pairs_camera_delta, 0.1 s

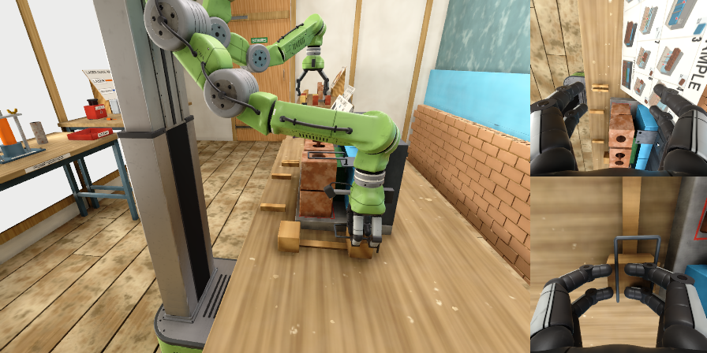R 224 148 603, 4 92 40, 16 -40 90, 14, tips 18 -15 130, 18 15 131, -18 15 131, -18 -15 131. L 209 -377 1141, 3 92 40, 99 3 -13, 98, tips 18 57 146, 18 -57 146, -18 -56 147, -18 57 146. Base. Camera 1167, -3 -92 -40

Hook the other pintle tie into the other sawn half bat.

R: grip=-9 thumb thumb_x=+0 thumb_y=+5 thumb_z=+0 index index_x=+0 index_y=-5 index_z=+0 middle middle_x=+0 middle_y=-5 middle_z=+0 ring ring_x=+0 ring_y=+5 ring_z=+0 | L: position x=+0 y=+0 z=+0 grip=-1 thumb thumb_x=+0 thumb_y=+0 thumb_z=+0 index index_x=+0 index_y=+0 index_z=+0 middle middle_x=+0 middle_y=+0 middle_z=+0 ring ring_x=+0 ring_y=+0 ring_z=+0 | base forward=+0 left=+0 turn_left=+0.0
